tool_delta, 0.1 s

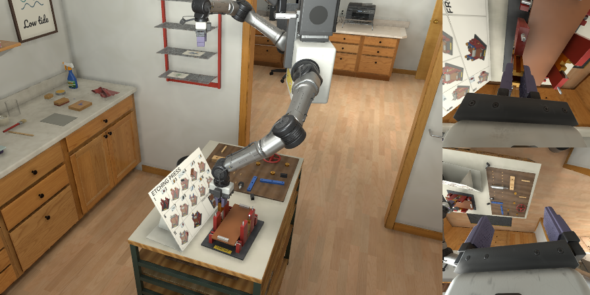R -95 496 1935, 0 100 0, 5 0 100, 94. L 11 1032 1295, 0 100 0, 90 0 -43, 16. Base. Camera 1195, 0 50 86, 100 -1 0

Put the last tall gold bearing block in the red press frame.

R500500500 L501500515500500500484 B500500500
